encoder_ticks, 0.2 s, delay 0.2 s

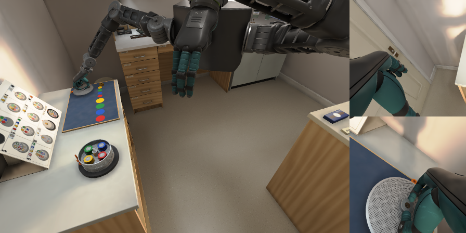R joints 61 114 -114 82 105 -6 13, 177 -828 879, 1 -1 -100, 66 -75 2, 10, tips 17 28 107, 18 63 108, 6 45 63, -10 42 57. L joints 113 34 -77 102 79 -97 66, 520 81 1330, 0 0 -100, -100 0 0, 96, tips 15 12 123, 21 -106 124, 4 -106 125, -13 -107 122. Torso joints 405. Base. Camera 868 211 1537, -67 -32 -67, -40 91 -4
2737,3342,751,2976,3241,1985,2197,10,17,28,107,18,63,108,6,45,63,-10,42,57,3329,2432,1168,3208,2949,947,2801,96,15,12,123,21,-106,124,4,-106,125,-13,-107,122,405,0,0,2048

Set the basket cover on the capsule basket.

2711,3368,795,2998,3227,1965,2209,0,17,35,103,19,54,103,6,45,62,-10,42,56,3329,2432,1167,3208,2949,947,2801,96,15,12,123,21,-106,124,4,-106,125,-13,-107,122,405,0,0,2048
